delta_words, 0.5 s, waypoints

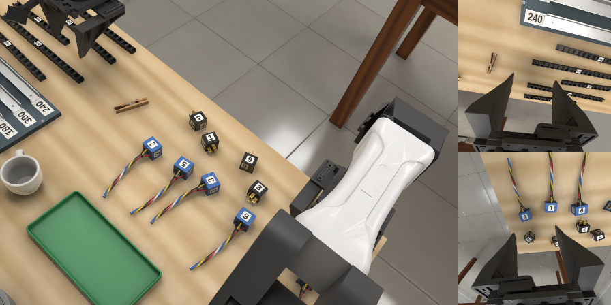R 219 580 226, 1 100 -2, -79 2 62, 75. L -224 588 612, 1 100 -2, -76 2 65, 75. Camera 699, 12 83 55, 99 -15 0

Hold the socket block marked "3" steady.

R left 1 up 2 away 4 cw 1 close 27 L right 7 down 1 near 3 tipaway 1 cw 1 close 27
